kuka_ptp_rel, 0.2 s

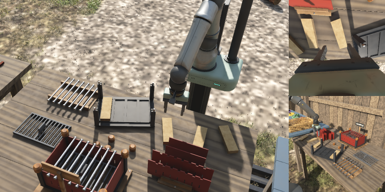R joints -8 26 -13 111 8 44 -19, 513 -27 154, 0 0 -100, 15 -99 0, 68. Torso joints 581. Base. Camera 1513 185 1189, -69 -25 -68, -37 93 3

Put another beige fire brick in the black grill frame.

PTP_REL {A1 -5.41, A2 0.72, A3 0.31, A4 0.33, A5 -0.18, A6 -1.19, A7 7.12}
